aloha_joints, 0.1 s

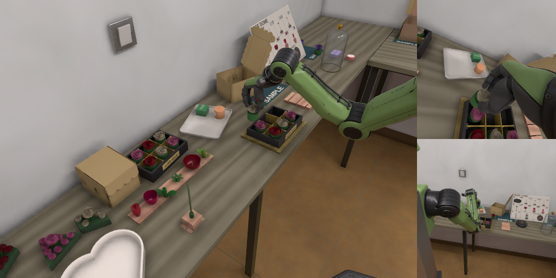R joints 28 21 104 -101 34, 570 -326 133, 1 2 -100, 79 -62 -1, 32, tips 16 23 124, 24 71 125, 6 70 125, -10 40 63. Torso joints 687. Base. Camera 384 555 723, 29 -72 -63, -94 -35 -4
[0.490, 0.365, 1.813, -1.770, 0.590, 0.34, 0.016, 0.023, 0.124, 0.024, 0.071, 0.125, 0.006, 0.070, 0.125, -0.010, 0.040, 0.063, 0.687, 0.000, 0.000, 0.000]

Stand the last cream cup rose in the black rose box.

[0.471, 0.457, 1.824, -1.819, 0.717, 0.31, 0.015, 0.024, 0.124, 0.023, 0.070, 0.125, 0.006, 0.070, 0.126, -0.010, 0.040, 0.064, 0.687, 0.000, 0.000, 0.000]
